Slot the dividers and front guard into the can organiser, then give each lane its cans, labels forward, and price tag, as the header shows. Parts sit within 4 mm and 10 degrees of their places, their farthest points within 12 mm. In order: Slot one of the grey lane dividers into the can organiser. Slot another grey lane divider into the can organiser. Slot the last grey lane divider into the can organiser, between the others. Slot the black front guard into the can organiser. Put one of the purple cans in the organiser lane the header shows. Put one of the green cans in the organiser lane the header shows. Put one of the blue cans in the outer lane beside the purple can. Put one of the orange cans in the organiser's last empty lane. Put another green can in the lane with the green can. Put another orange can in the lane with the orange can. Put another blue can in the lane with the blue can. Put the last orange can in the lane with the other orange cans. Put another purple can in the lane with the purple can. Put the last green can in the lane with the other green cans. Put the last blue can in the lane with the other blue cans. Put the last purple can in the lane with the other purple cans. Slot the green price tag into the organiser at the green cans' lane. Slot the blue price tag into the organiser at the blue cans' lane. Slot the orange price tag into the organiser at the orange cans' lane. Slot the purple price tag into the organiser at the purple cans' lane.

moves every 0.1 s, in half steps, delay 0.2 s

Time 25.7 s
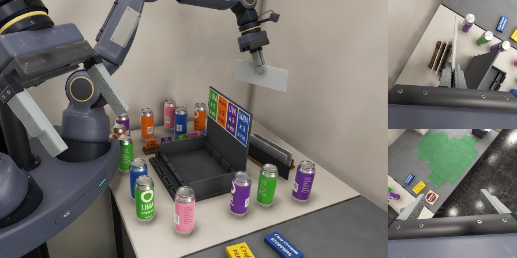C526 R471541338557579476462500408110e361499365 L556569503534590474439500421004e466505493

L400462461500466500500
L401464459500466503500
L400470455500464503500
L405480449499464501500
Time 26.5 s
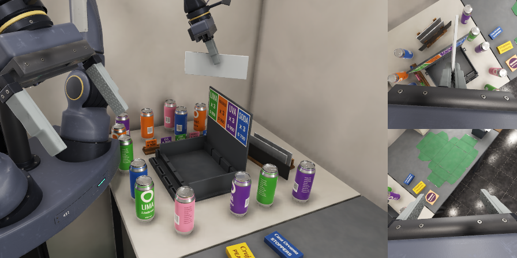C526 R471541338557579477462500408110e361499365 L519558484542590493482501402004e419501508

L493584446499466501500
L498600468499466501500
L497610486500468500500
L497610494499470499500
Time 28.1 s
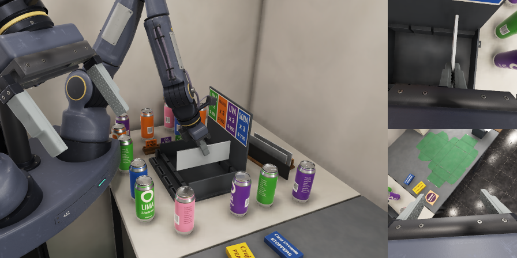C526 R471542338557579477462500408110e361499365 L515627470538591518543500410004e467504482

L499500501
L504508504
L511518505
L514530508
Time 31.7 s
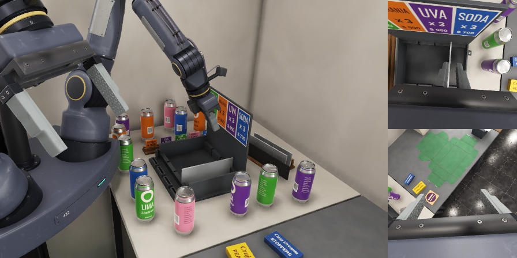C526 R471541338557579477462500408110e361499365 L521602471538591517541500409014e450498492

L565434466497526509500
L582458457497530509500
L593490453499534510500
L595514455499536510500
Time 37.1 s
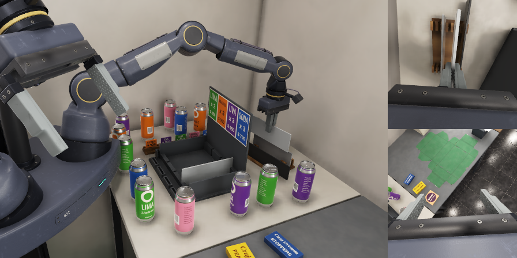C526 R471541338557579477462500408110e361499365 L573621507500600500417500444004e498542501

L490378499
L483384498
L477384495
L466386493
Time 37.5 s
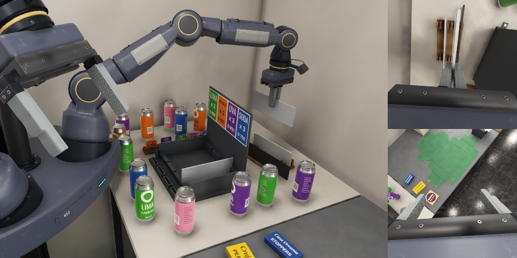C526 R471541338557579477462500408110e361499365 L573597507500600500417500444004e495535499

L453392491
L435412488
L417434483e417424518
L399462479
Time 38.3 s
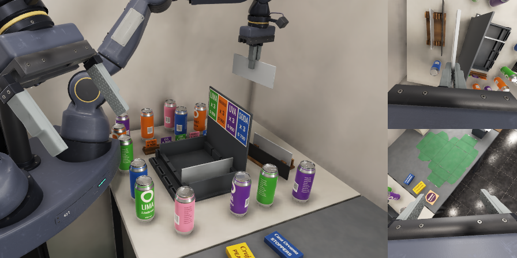C526 R471541338557579477462500408110e361499365 L547565503500600501417500444004e469510501

L381500489499464501500
L384504495499452501500
L388512496500446500500
L405542499500442500500
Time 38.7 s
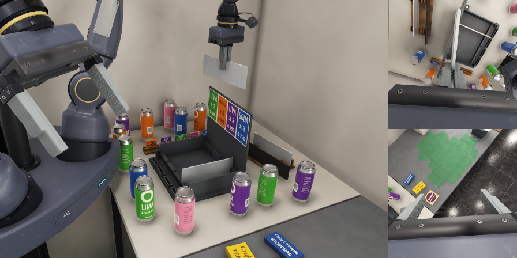C526 R471542338557579477462500408110e361499365 L524566499500600500427500431004e446500500

L425572498499440501500
L452596499499438501500
L469608498500434500500
L482616499500434500500
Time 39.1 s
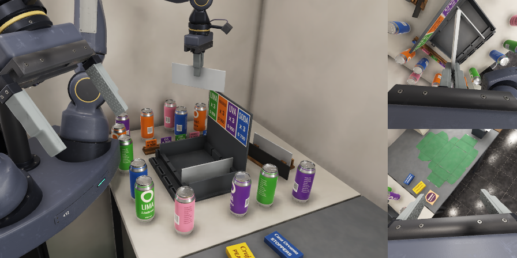C526 R471541338557579477462500408110e361499365 L504574499500600500460500408004e429496497

L487616499500436500500
L494616500500440500500
L499616499500444500500
L500608500500454500500
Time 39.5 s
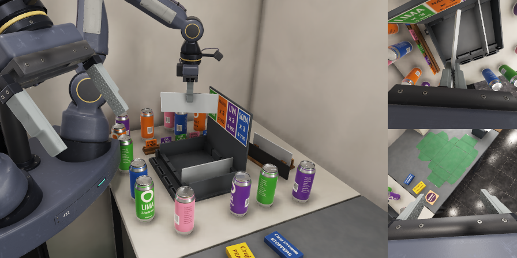C526 R471541338557579477462500408110e361499365 L500597499500600500505500400004e434497498

L499598499500464500500
L499576499500476500500
L497552500500488500500
L499524501
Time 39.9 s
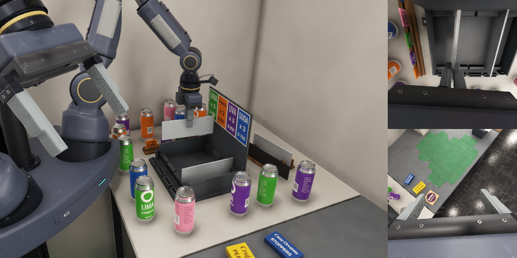C526 R471541338557579477462500408110e361499365 L500620499500600500537500407004e450501502

L497506500
hold
hold
L504508501
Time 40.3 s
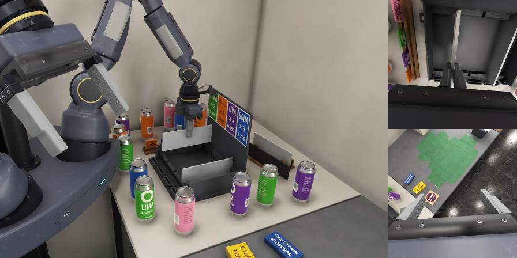C526 R471541338557579477462500408110e361499365 L500628499500600500542500409004e456504503

L511522505
L514534508501498499500
L514538508
L509536503
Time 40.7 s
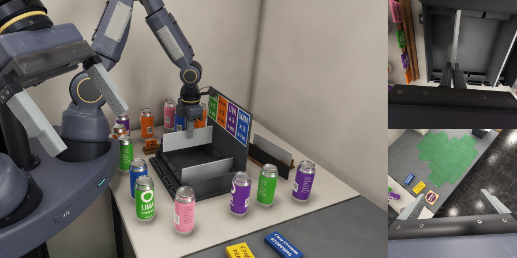C526 R471541338557579477462500408110e361499365 L501630499500600500542500409004e458505504

L504532501e529522513
L500534500e527522512
L499540501e533526509
L496542499e537526505
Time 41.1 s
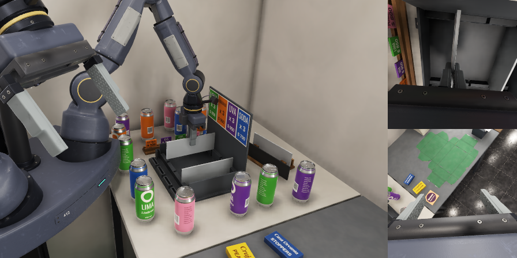C526 R471541338557579477462500408110e361499365 L503637500500600500543500410004e466510505

L499536499e531524505
L497518497e516512501
L497502497e501502499
L497498497499500499500e499498499
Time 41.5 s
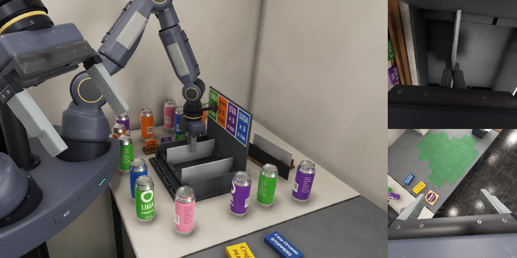C526 R471541338557579477462500408110e361499365 L503644500500600500543500410004e472514506

hold
hold
hold
L497498497500500500513
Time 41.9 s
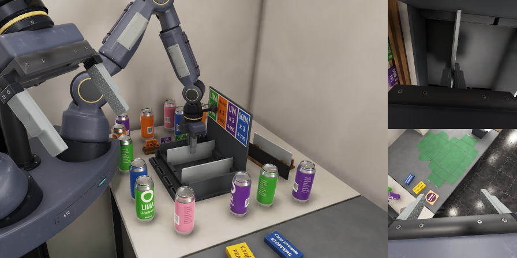C526 R471541338557579477462500408110e361499365 L503645500500600500543500410004e472514506

hold
hold
hold
hold
hold
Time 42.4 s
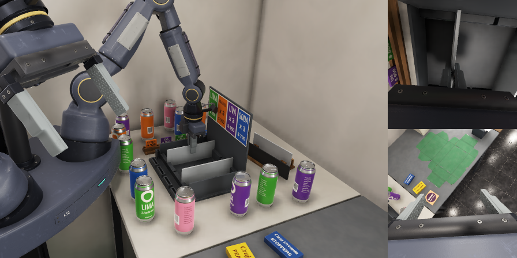C526 R471541338557579477462500408110e361499365 L503645500500600500543500410011e472514506

L497494500
L497482500
L497464500
L497438500500502500500
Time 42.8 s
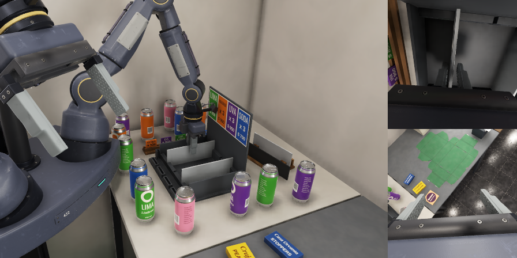C526 R471541338557579477462500408110e361499365 L503644500500600500543500410017e472514506

L499412499500506497500
L500394500500512497500
L500386503501518499500
L502386507501522499500
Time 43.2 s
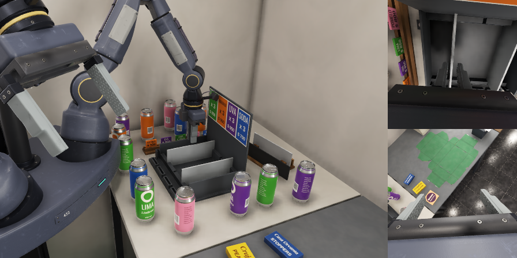C526 R471541338557579477462500408110e361499365 L503630500501600500540500408017e462508505

L506386511501526496500
L509388520501528496500
L514392529501532496500
L521400542500534497500
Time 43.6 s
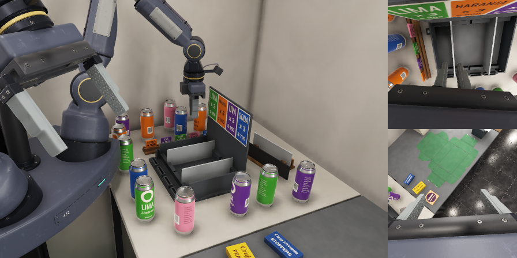C526 R471541338557579477462500408110e361499365 L504607502504600501525500403017e443499501

L528410554500534497500
L535432568501532496500
L541456579500534494500
L545484589500536494500
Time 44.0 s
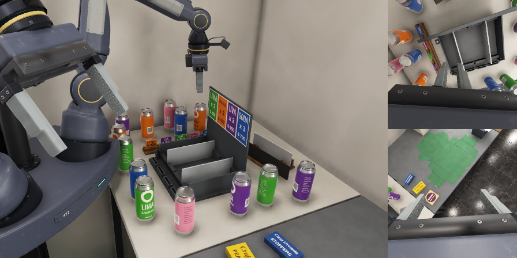C526 R471541338557579477462500408110e361499365 L509587511506600500501500400017e435497498

L551504595500536494500
L562520592500538494500
L570530580500538494500
L581538563500540494500
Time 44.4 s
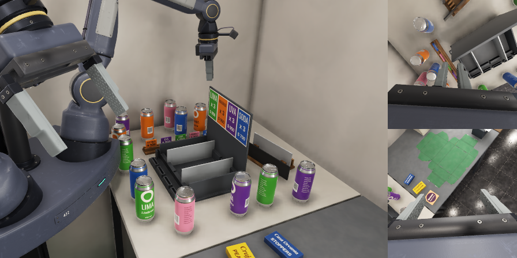C526 R471541338557579477462500408110e361499365 L519584529510599497477499403017e443499501

L587544538498538493500e578558546
L595550507498536493500
L596552483498536493500
L594550459500536494500
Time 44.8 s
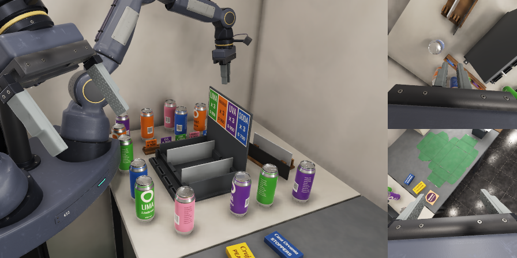C526 R471541338557579477462500408110e361499365 L536592540512599492452499413017e460509510

L588550448498532496500
L583554441497530494500
L579562440497530494500
L571568446498526496500
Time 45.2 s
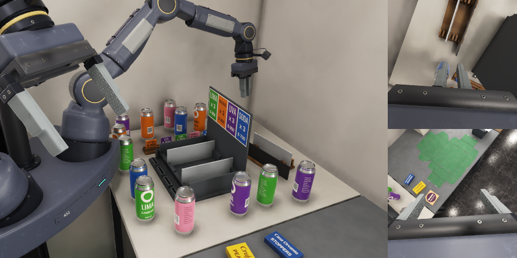C526 R471541338557579477462500408110e361499365 L555603532512599488432499427017e475522513

L564578450497522497500
L548584463497518497500
L533584474500512497500
L518564487500506497500
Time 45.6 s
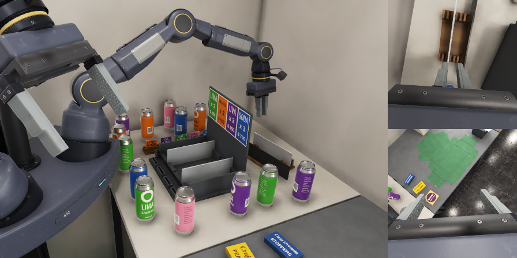C526 R471541338557579477462500408110e361499365 L570619522512598483420499440017e489536512

L507544493
L500522500
hold
hold
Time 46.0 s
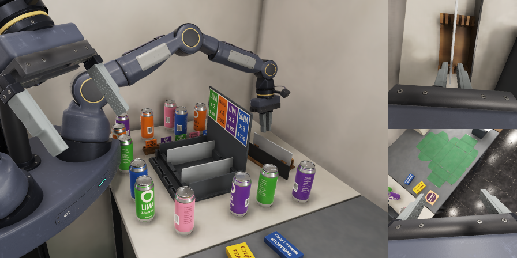C526 R471541338557579477462500408110e361499365 L573631519512598483417500444017e495547512

L497496497
L498498496
L501504493
L505512489
L512526478
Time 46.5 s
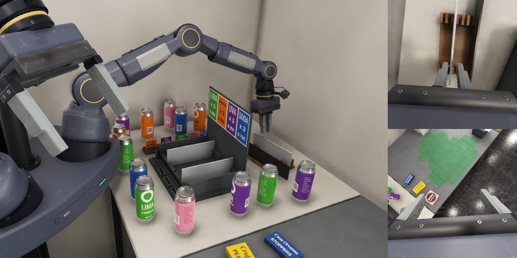C526 R471541338557579477462500408110e361499365 L573632519512598483418500443017e495547512

L518536470
L520542467
L519540468
L512532478
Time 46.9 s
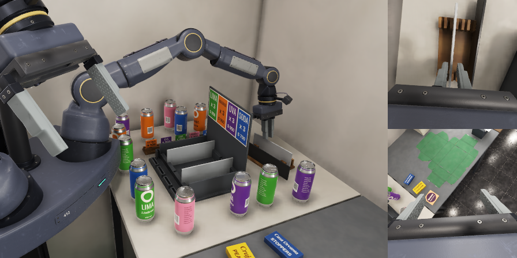C526 R471541338557579477462500408110e361499365 L576637515512598483418500443017e498551510

L505524489
L501512496
hold
hold
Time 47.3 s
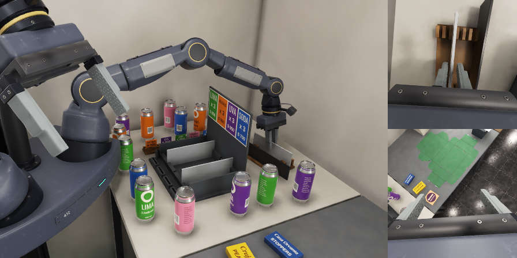C526 R471541338557579477462500408110e361499365 L579644511512598483418500443017e501557507

L497496500
hold
hold
L499498499500500500483
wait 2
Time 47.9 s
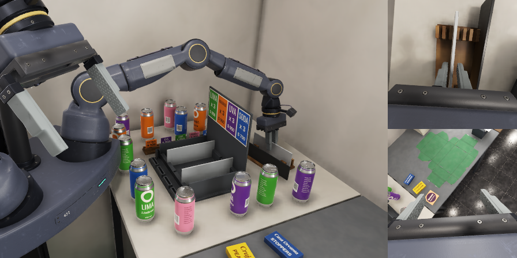C526 R471541338557579477462500408110e361499365 L579645511512598483418500443017e501558507

hold
hold
hold
L497488500
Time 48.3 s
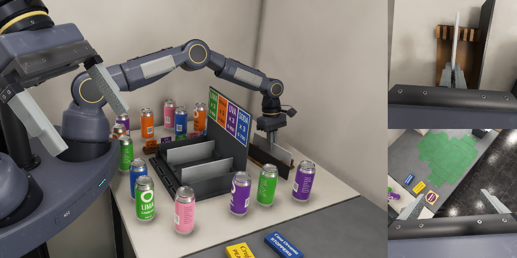C526 R471541338557579477462500408110e361499365 L579645510512598483418500443004e501558507

L497472500
L497446497
L493422493
L484400482
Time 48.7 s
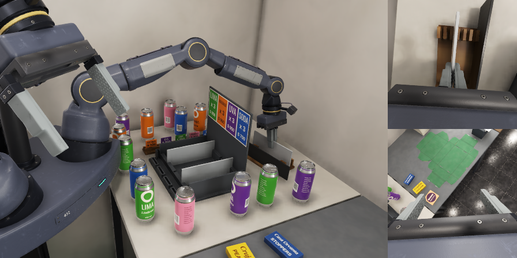C526 R471541338557579477462500408110e361499365 L579642511512598483418500443004e501556507

L471394470
L462396459
L456400450
L452402446
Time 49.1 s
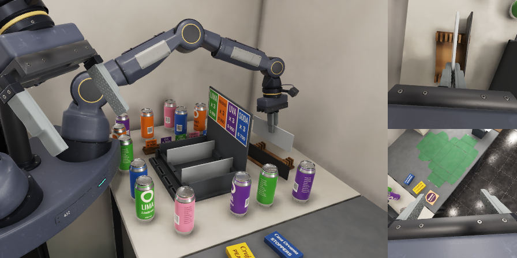C526 R471541338557579476462500408110e361499365 L576623506512598483418500443004e496543506

L449404444
L450406445
L449406444
L449408444
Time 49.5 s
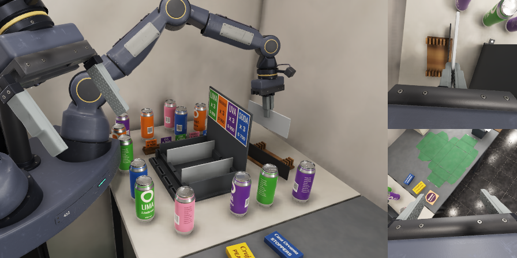C526 R471541338557579476462500408110e361499365 L566603496512598483418500443004e485525503

L449408444
L449410444
L446408444
L440414444500492500500
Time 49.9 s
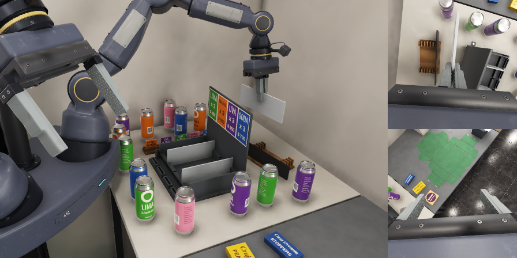C526 R471541338557579476462500408110e361499365 L556585484512598483418500443004e474512499

L433422443500480500500
L422440449500470500500
L410464456499462501500
L404496476499456501500
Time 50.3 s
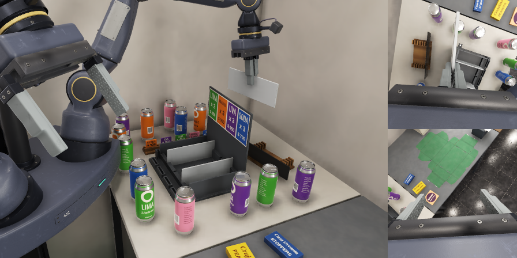C526 R471541338557579477462500408110e361499365 L544568473514598484423501436004e461504497

L404528503500450503500
L407552528500444500500
L415566546500440500500
L429578552500438500500
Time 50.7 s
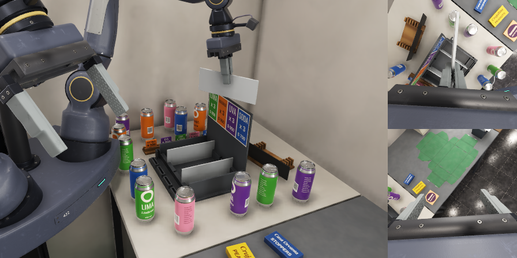C526 R471542338557579477462500408110e361499365 L525569470518598489448500415004e443498498

L445592547500438503500
L461600535499440501500
L471610528500440500500
L479610519500444500500
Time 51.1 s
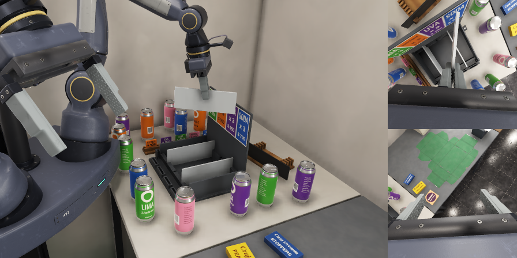C526 R471541338557579477462500408110e361499365 L512586479521598498488500401004e431497499

L483612515500448500500
L489608509500454500500
L492604506500462500500
L494588503500472500500
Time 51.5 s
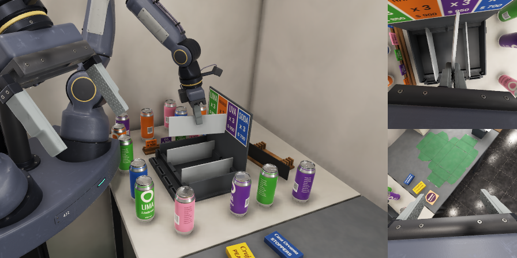C526 R471541338557579477462500408110e361499365 L508610483520598506526500404004e440498499

L496564502500484500500
L497534500
L497514500
hold
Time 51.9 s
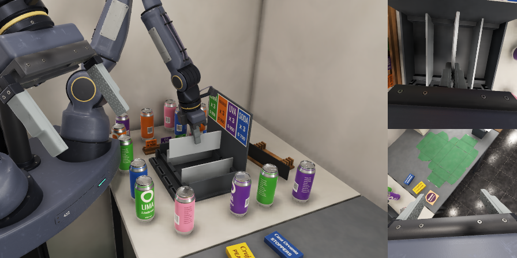C526 R471541338557579477462500408110e361499365 L507626484518598509542500409004e457502497

L499498501500498500500
hold
hold
L506508503
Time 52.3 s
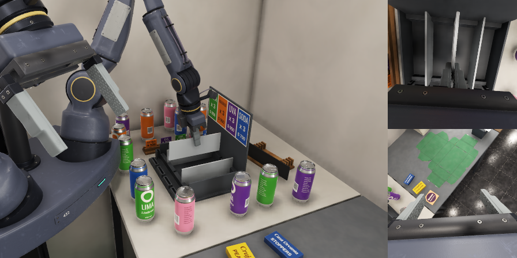C526 R471541338557579477462500408110e361499365 L507627484518598509543500410004e459503496

L510520507e526514502
L513532510e537520502
L514538508500500497500e542522496
L510536507
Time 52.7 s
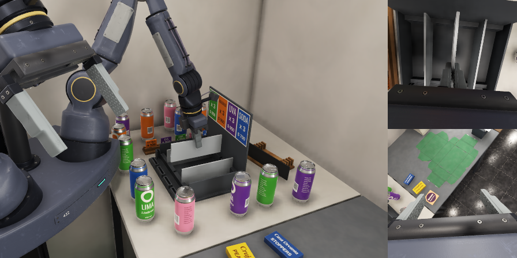C526 R471542338557579477462500408110e361499365 L509630485518598509543501410004e462504496

L504532501
L499534501
L497540500
L496544499
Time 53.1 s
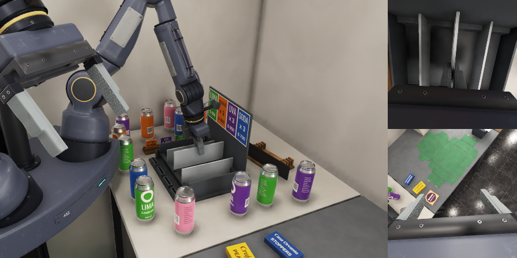C526 R471541338557579477462500408110e361499365 L511638486520598509543500410004e470508495

L496540499
L496518499
L496500499
hold
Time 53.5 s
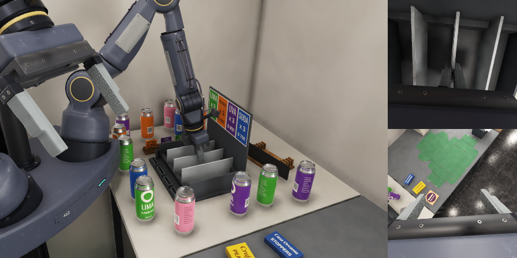C526 R471541338557579477462500408110e361499365 L511645486519598509543500410005e478512489

hold
L496498499500500500513
hold
hold
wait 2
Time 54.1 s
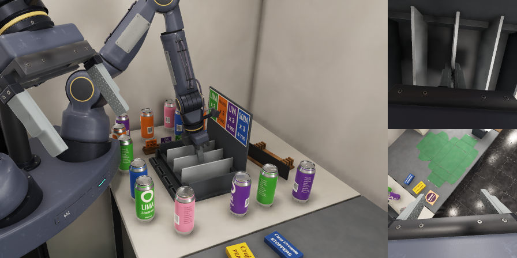C526 R471542338557579477462500408110e361499365 L511645486519598509543500410004e478512489

hold
L500496500
L500484500
L499466501
